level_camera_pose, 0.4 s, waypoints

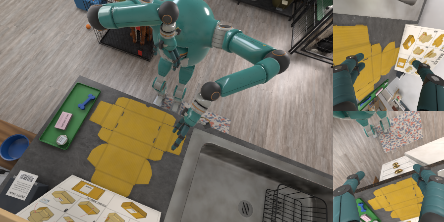R 46 640 541, 3 100 -2, 77 -4 -64, 108, tips 0 -64 146, 12 62 147, -12 62 147. L 93 678 171, -46 68 -57, -20 -70 -68, 108, tips 0 64 146, 12 -62 147, -12 -62 147. Base. Camera 829, 7 92 39, 100 -8 0
R512660385503600498577496436108t500500500i500500500m500500500 L523670293454568443480430432108t500500500i500500500m500500500 B500500500

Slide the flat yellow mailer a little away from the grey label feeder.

R496663370505599490528489404091t500507500i500491500m500491500 L523672289463577448475438426083t500490500i500517500m500517500
